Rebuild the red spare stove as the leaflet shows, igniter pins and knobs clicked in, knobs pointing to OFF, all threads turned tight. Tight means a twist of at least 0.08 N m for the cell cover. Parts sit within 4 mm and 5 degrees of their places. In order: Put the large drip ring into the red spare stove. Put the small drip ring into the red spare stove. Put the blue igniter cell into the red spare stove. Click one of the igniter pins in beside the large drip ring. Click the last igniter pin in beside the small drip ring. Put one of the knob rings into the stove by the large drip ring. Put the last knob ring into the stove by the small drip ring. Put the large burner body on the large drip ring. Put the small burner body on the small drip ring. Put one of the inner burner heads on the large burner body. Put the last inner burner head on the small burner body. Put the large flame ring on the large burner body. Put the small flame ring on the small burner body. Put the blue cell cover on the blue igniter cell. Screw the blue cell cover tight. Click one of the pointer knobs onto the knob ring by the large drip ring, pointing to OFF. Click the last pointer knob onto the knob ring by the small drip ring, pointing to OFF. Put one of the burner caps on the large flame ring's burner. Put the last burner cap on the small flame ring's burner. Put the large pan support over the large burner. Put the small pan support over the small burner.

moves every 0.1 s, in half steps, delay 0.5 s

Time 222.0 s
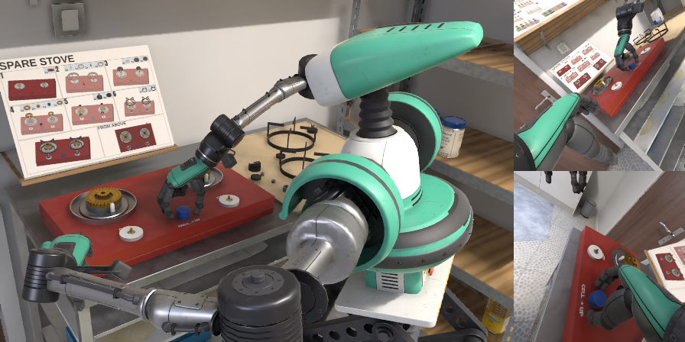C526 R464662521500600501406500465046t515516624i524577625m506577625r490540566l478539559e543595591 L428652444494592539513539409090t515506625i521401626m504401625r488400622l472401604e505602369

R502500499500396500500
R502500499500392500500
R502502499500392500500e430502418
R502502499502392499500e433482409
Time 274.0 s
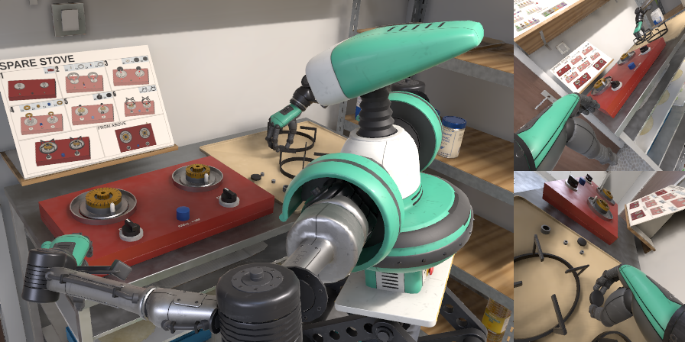C526 R528669643500600500412500452025t515526624i524566625m506567625r490540559l479540553e610610603 L428652444494592538513539409090t515506625i521401626m504401625r488400622l472401604e505601369

R464456462501504502500t501515496r500501499
R445458445501506502500
R433468432500506500500
R426474426500506500500t501516496i499493498
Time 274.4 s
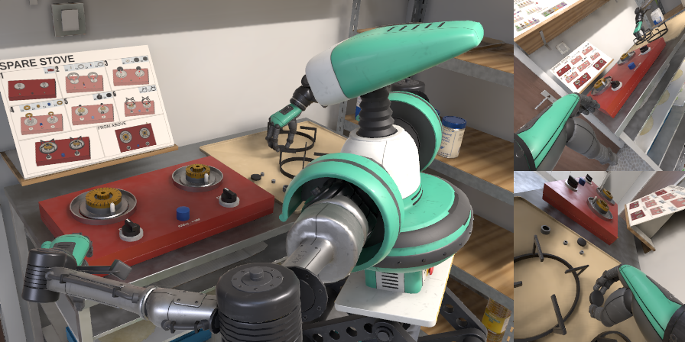C526 R528669643500600500412500452025t515526624i524566625m506567625r490541557l478541551e610610603 L428652444494592538513539409090t515506625i521401626m504401625r488400622l472401604e505601369

R423478423500508500500r500501500
R423480423501508502500m499491497
R425480422499508503500
R425480422499508503500e451500510
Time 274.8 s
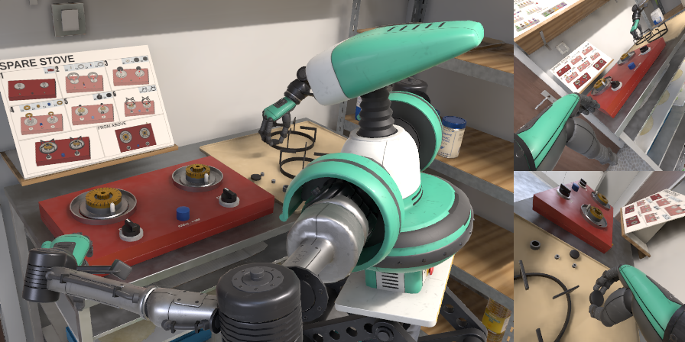C526 R521661635500600501411500455025t515526624i524566625m507566625r490542556l478542551e610609603 L428652444494592538513539409090t515506625i521401626m504401625r488400622l472401604e505601369

R423480423500506500500e448494509
R425480422500506500500
R425480422501508502500
R423480423501508502500
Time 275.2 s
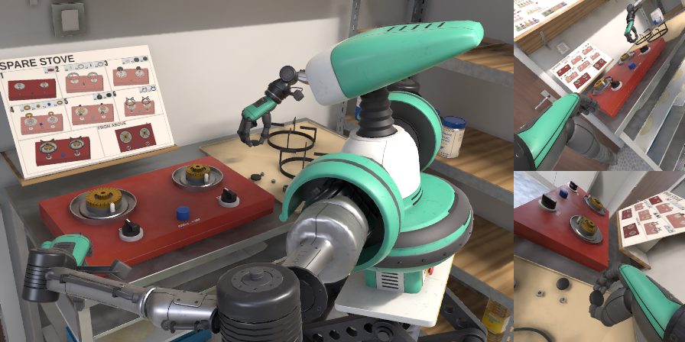C526 R504656618500600501408500460025t515526624i524566625m506566625r490543556l478542551e604609605 L428652444494592538513539409090t515506625i521401626m504401625r488400622l472401604e505601369

R423480423501506502500
R425480422501506502500
R425480422500508500500e420486487
R423480423500508500500
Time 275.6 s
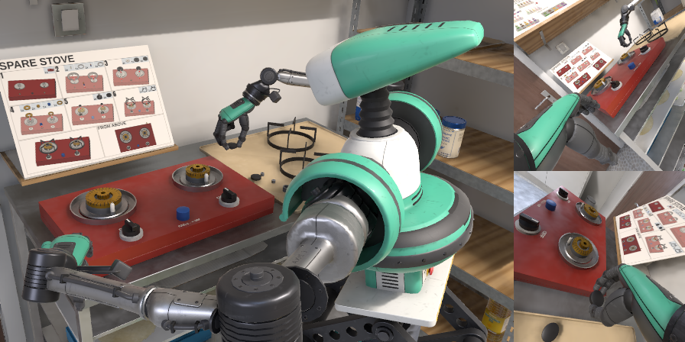C526 R487652601500600501406500465025t515526624i524565625m506566625r490543556l478542551e592609607 L428652444494592538513539409090t515506625i521401626m504401625r488400622l472401604e505601369

R423480423501508502500
R426480424501508502500
R426480424501506502500e414482459
R425480422501506502500e416480452
